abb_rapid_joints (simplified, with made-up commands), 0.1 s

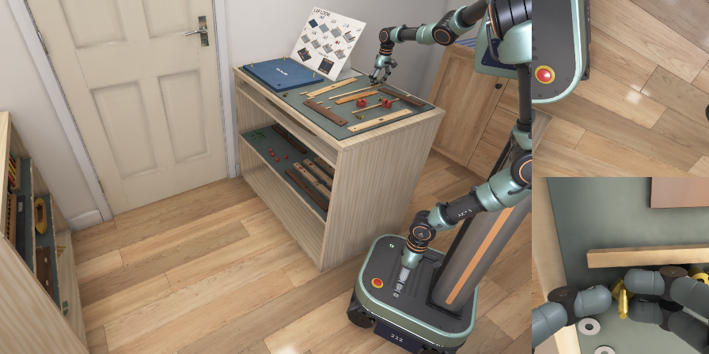R joints 31 39 36 33 -76 -92, 474 -608 812, 0 0 -100, 48 88 0, 9, tips 0 -15 129, 12 11 130, -12 11 130. L joints -32 4 66 0 -35 -89, 80 284 549, 0 6 -100, 3 100 6, 126, tips 0 75 145, 12 -74 147, -12 -74 147. Torso joints 798. Base. Camera 138 1062 1480, 40 -67 -62, -86 -52 0
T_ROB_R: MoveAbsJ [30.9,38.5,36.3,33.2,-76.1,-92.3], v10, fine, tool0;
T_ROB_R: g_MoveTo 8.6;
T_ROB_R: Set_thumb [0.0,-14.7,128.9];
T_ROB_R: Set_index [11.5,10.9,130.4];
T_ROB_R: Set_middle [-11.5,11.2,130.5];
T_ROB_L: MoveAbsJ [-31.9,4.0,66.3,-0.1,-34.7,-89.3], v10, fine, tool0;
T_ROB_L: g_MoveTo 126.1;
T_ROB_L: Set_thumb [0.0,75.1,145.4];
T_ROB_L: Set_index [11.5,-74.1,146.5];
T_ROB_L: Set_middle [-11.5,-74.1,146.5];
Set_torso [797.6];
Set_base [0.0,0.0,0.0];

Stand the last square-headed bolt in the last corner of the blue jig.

T_ROB_R: g_MoveTo 0.0;
T_ROB_R: Set_thumb [0.0,-10.7,126.9];
T_ROB_R: Set_index [11.5,8.9,129.4];
T_ROB_R: Set_middle [-11.5,8.5,128.6];
Set_base [0.0,0.1,0.0];
